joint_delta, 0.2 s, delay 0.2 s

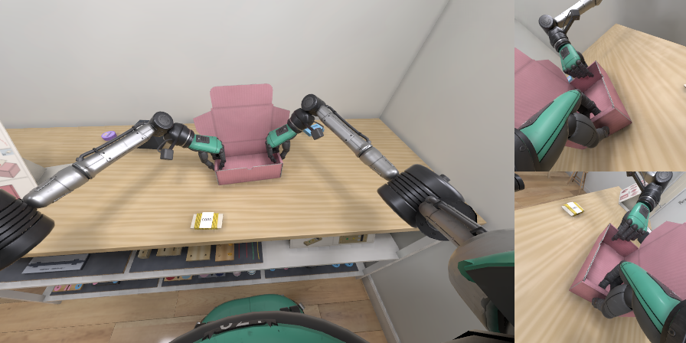R joints 58 29 -43 67 82 -84 -67, 557 -153 46, 1 -4 -100, 3 100 -4, 0, tips 14 33 124, 17 51 123, 7 46 62, -10 43 56, -22 42 51. L joints 67 32 -67 70 104 -63 -62, 548 57 47, 2 -14 -99, -6 99 -14, 2, tips 16 -31 124, 18 -50 123, 6 -46 61, -10 -43 56, -22 -42 51. Torso joints 283. Base. Head -8 43. Camera 111 -12 487, 67 -11 -74, -14 -99 1

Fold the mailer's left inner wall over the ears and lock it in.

R499502501504501494504500t504532486i505478488m500499501r500500500l500500500 L497504506502504491504498t502478492i501510495m500501502r500500500l501501501 T499 B500500500 E500500
